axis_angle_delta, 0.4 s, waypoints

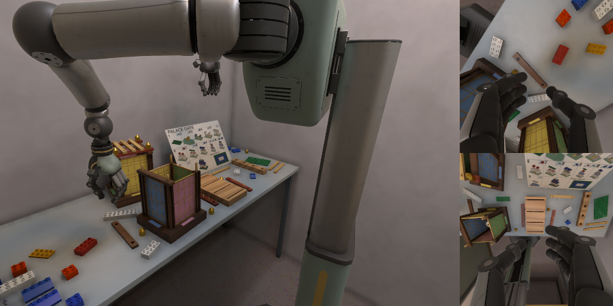R 500 -303 491, 0 -1 -100, -11 -99 1, 32, tips 0 -26 145, 23 24 146, 0 23 147, -23 23 146. L 560 212 188, 0 0 -100, 88 47 0, 32, tips 0 26 145, 23 -24 146, 0 -24 146, -23 -24 146. Base. Camera -96 644 604, 42 -84 -34, -89 -46 4

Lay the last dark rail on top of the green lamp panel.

right position: 0.0 0.0 0.0; gripper: 3.2; thumb: 0.0 -0.1 0.0; index: 0.0 0.0 0.0; middle: 0.0 -0.1 0.0; ring: 0.0 0.0 0.0
left position: 1.1 -2.0 -6.6; rotation: 0.00 -0.01 1.00 24.5; gripper: 3.3; thumb: 0.0 0.0 0.0; index: 0.0 -0.1 0.0; middle: 0.0 -0.1 0.0; ring: 0.0 -0.1 0.0
base: 0.0 0.0 0.0
